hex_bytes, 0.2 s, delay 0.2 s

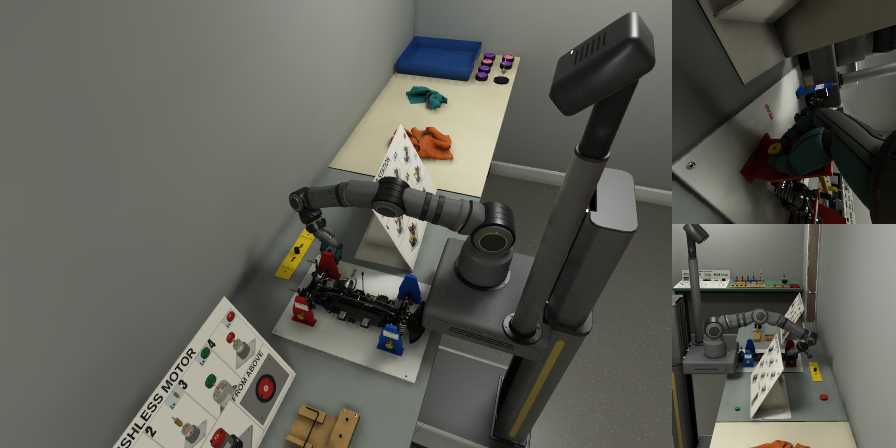R -80 1017 912, -16 90 -39, 92 -1 -39, 6, tips 12 26 104, 13 52 105, 5 37 56. Base. Camera 1066, -4 68 73, 100 6 0

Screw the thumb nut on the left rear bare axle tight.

7FF80E7FFAA47F76C5E0B7F97E78037FA81E803800800800800800800
